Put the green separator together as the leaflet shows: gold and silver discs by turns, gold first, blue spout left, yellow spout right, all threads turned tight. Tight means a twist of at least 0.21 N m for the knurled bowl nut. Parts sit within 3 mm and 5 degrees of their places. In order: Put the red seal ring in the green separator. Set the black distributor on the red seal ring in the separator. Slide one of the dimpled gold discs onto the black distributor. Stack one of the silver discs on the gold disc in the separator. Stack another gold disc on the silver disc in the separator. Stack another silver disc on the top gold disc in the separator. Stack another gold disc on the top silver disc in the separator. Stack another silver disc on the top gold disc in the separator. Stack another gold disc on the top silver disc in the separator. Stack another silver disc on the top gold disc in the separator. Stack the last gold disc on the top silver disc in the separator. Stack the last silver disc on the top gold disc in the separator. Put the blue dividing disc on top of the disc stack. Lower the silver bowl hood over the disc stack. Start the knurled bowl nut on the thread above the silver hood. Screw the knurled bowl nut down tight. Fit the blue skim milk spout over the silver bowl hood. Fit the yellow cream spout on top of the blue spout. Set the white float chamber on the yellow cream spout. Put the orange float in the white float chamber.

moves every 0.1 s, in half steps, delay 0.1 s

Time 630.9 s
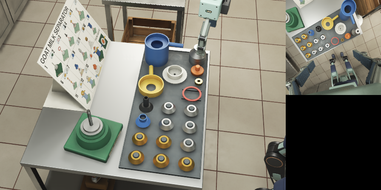C551 R549707477500600500537500593138e628628440

hold
B502502502
B508507507
B517514513
B525522520
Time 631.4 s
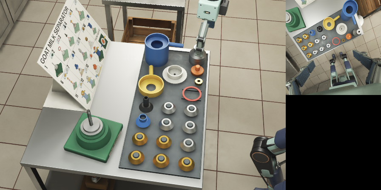C551 R546707474499600500535501594138e627628439

B531527525
B535531528
B537533530
B538534531
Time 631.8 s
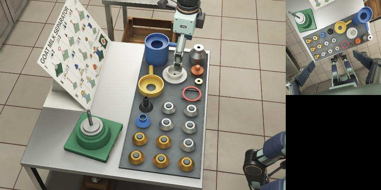C551 R525707458499600500528500596138e610628430

B537534531
B534530528
B529526524
B523520519
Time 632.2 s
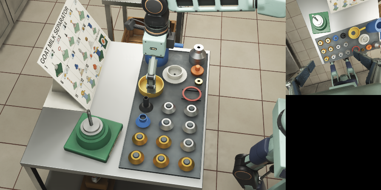C551 R504707437500600500519500598138e590628417

B515514513
B507506506
hold
hold
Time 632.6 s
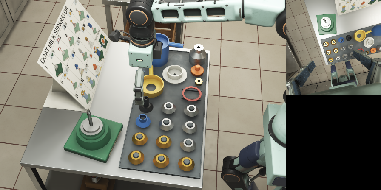C551 R496707429500600500516500599138e582628410

hold
hold
hold
hold
R509514510500492500460
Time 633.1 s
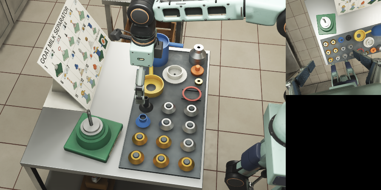C551 R497707429500600500516500599138e582628410

R520530524500480500460
R532542535500472500460
R537552542500466500460
R540556546500462500470
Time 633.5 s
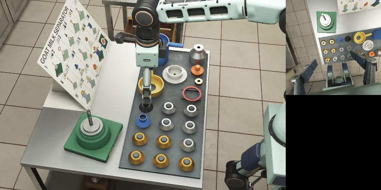C551 R501713434500600500503500600118e584627412

R541558548500462500500
R541556548500462500500
R540556546500462500500
R540556546500462500500
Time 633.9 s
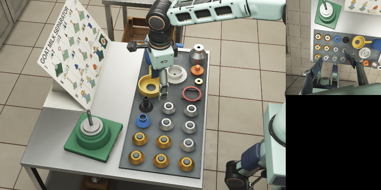C551 R509726444500600499474501597088e587626415

R540558546502462500500
R540556546502464500500
R540556546502464500500
R541558548500462500500
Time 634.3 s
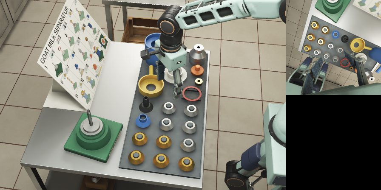C551 R518738454500600499448500585088e586626418

R540556546500462500500
R540556544500464500500
R540556546502462500500
R538556546502462500500
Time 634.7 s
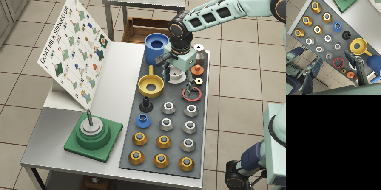C551 R527751465500600499426501567088e583628424

R538556546500462500500
R540556546500464500500
R540556546500464502500
R538554544500464502500
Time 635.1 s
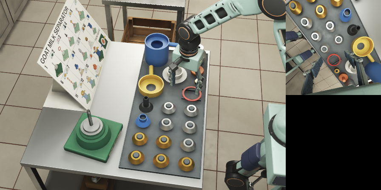C551 R536764475500600499410501543088e579631432

R535550541502466500500
R526538531502474500500
R517524518500484500500
R509512510
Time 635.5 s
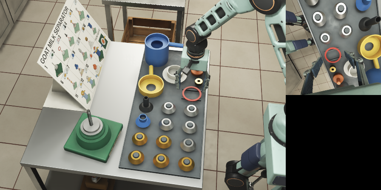C551 R543775484500600500402500520088e577635442

hold
hold
hold
hold
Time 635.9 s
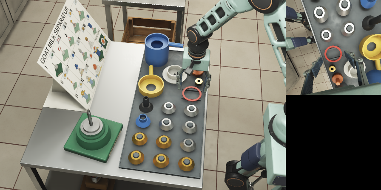C551 R544776485500600500401500517088e577636444

R502520501
R502540501500498500500
R500540502
R500530500
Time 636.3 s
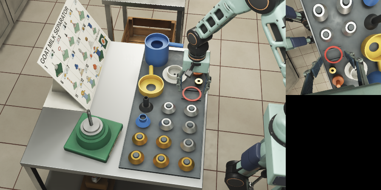C551 R545780485500600500401500516088e575638446

R500516500e488508501
Re493502496
hold
R500500500502500500485
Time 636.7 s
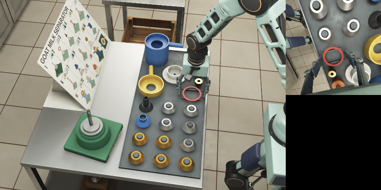C551 R544785485500600500401500516088e572641447

R500500500
hold
hold
hold
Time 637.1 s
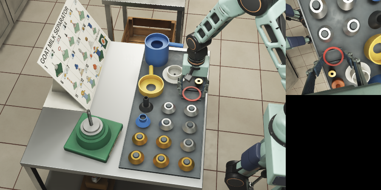C551 R544784485500600500401500516077e572640447

hold
R500500500500500500494
hold
hold
R498478499
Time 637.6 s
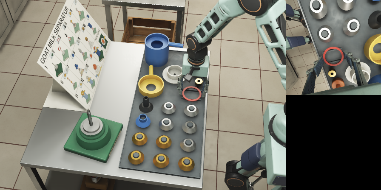C551 R544784485500600500401500516077e572640447

R493456496500502502500
R471444484500508500500
R446444472498514500500
R425450463500518498500
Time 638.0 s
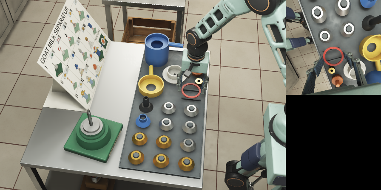C551 R542776484500600501402499519077e575636442

R417458457500520498500
R412462454500522500500
R412462454500522502500
R414460453500522502500
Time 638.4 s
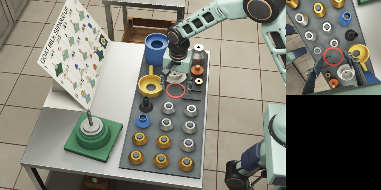C551 R524766474501600500406500533077e571635433

R414462453498522500500
R415462455498520500500
R413462456500520500500
R412460454500522502500
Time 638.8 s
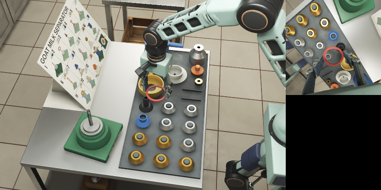C551 R505757464501600500413500548077e566637426

R412462454500522502500e466522471
R415462455500522502500e462526472
R412462454500522500500
R412460452498522500500
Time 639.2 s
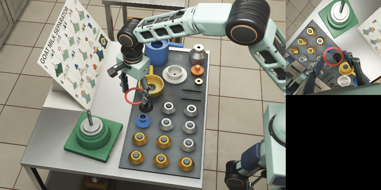C551 R486749454500600501422500563077e558642420

R412462454499520502500
R413464456500520502500
R411470456500520502500
R413486456500516502500
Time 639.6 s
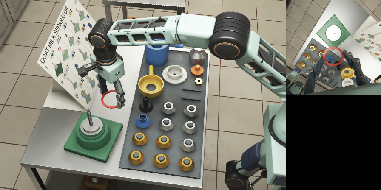C551 R466740443501600500433500574077e548652417

R418506459500512502500
R443536471499508502500
R470562487
R489574497499502502500
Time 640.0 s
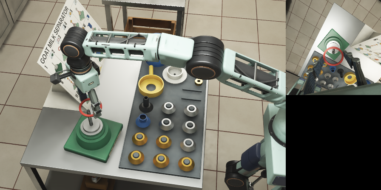C551 R450741434501600501441500581077e536669417

R496576501
R500562500
R500540502
R500518502
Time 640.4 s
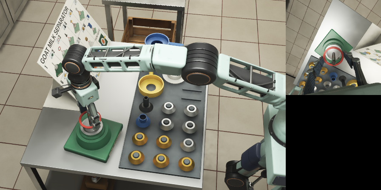C551 R449756434500600500442500581077e534674416

hold
R500500500
hold
hold
R500510500
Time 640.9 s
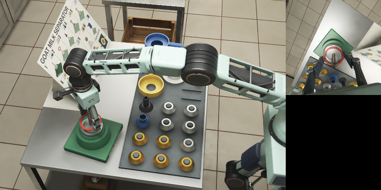C551 R449759434500600500442500581077e534674416

R500522500
R500524500
R500520500
R500516500
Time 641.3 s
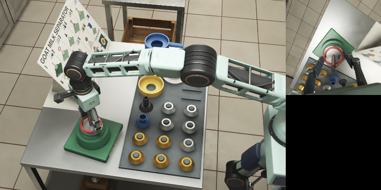C551 R449762434500600500442500581077e533676416

R500516500
R500510500
hold
hold
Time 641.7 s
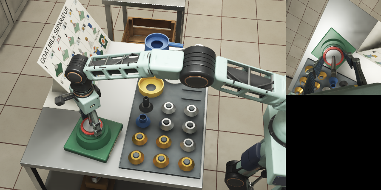C551 R449765434500600500442500581077e533676416

R500500500500500500511
hold
hold
hold
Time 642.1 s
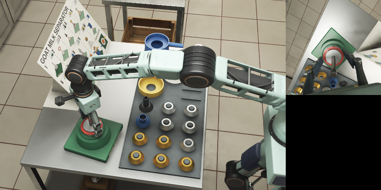C551 R449765434500600500442500581088e533676416

hold
hold
R517498512
R538496528e517458496
R558490543500498500500e527442501
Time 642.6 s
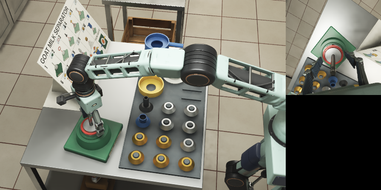C551 R451765436500600500442500581088e533675416

R571488552500498500460
R581488560500498500460
R583488562500500498460
R581488560500500498460
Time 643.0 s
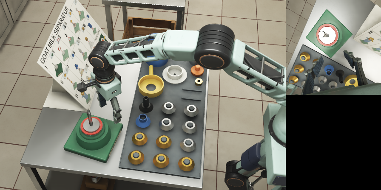C551 R467763448499600500441500580077e542660418

R581490560
R583492560501498498500
R579496559
R573512554
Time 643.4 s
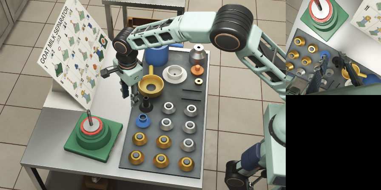C551 R485761461500600500440500580043e551649423

R561526545
R540530529
R523524517
R512514507
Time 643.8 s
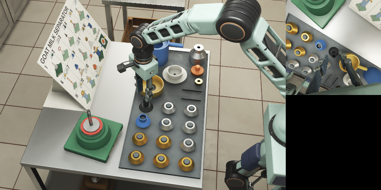C551 R496766470500600500440500580043e556646428

hold
hold
hold
hold
R500518502
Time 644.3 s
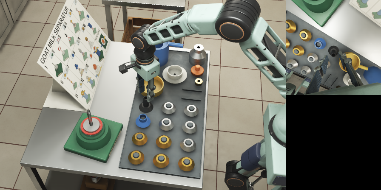C551 R497767470500600500440500580043e556646429

R500538502
R500552502498498500500e477524508
R498554500
R500542500
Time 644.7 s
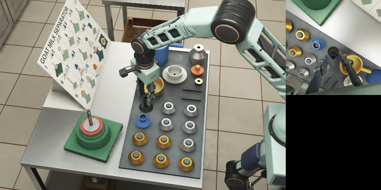C551 R497774471500600500440500580043e552650430

R500528500
hold
R500504500
hold
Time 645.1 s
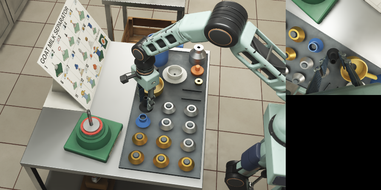C551 R497781471500600500439500579043e550653431

R502500500500502500475
hold
R500500500
hold
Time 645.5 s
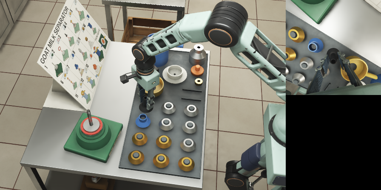C551 R497781471500600500440500580030e550653431

hold
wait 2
R500500500500500500494
hold
hold
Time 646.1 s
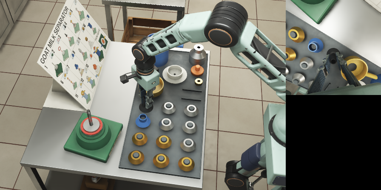C551 R497781471500600500440500580022e550653431

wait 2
R498476499
R493450496
R475430482
R454422466
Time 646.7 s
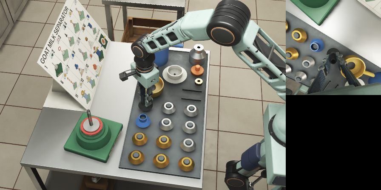C551 R497776470500600500440500580022e552650430

R437422454
R434428450
R432430451
R432432451500502500500
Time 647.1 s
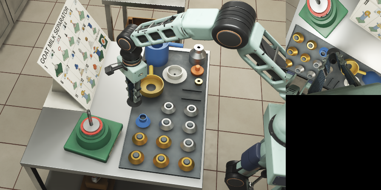C551 R485759461500600500440500580022e553648424

R432432449
R429432448
R429432448
R427440448
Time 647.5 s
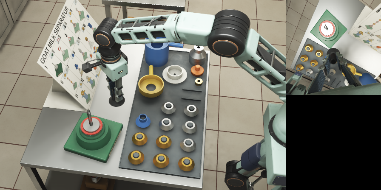C551 R470743450501600500441500581022e549651420

R425460447
R427482448499502502500
R442498459
R465504474
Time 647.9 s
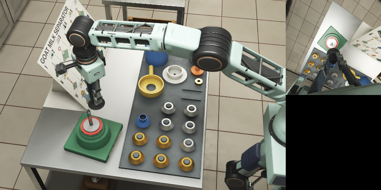C551 R454734438500600500441500581022e539664418

R483504488
R493502498500500500500
hold
hold
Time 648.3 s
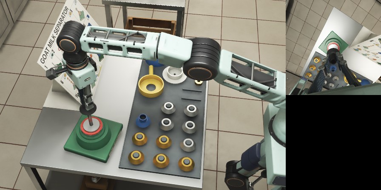C551 R449734434500600500441500581022e535672419

hold
hold
hold
R502510500
R502518500
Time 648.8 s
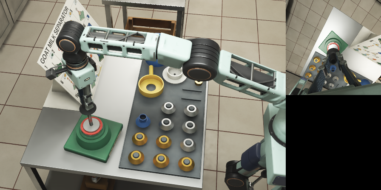C551 R449734434500600500441500581022e535672419

R500522498
R500522498
R500520500
R500516500
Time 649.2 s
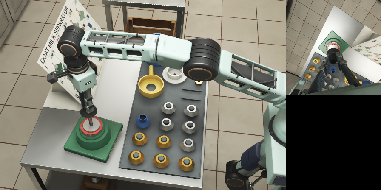C551 R449739434500600500441500581022e535671418

hold
R498506500
hold
hold
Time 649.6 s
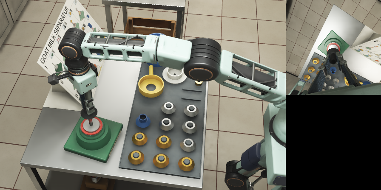C551 R449740434500600500441500581022e535671418

R498502500
R498500500
hold
hold
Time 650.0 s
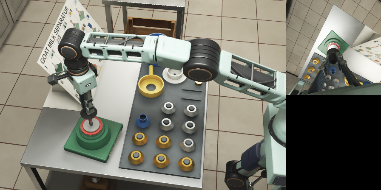C551 R449740434500600500441500581022e535672418

R500500500
R500504498
R500504498
R500502500
hold
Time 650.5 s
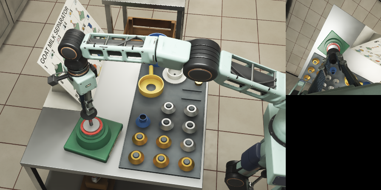C551 R449741434500600500441500581022e535672418

hold
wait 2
R500516500
R500536500
R500552498
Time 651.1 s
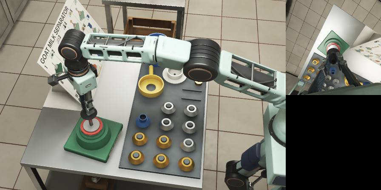C551 R449742434500600500441500581022e535672418

R498556499
R500552500e496510491
R500542500e496508491
R500528500e497506497
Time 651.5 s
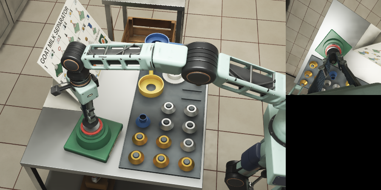C551 R448754434500600500441500581022e534674417

R500516500e498504499
R500508500
R500502500
hold
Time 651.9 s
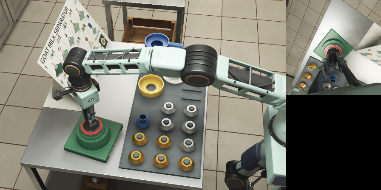C551 R448758434500600500441500581022e533675416

hold
R500500500500500500512
hold
hold
hold
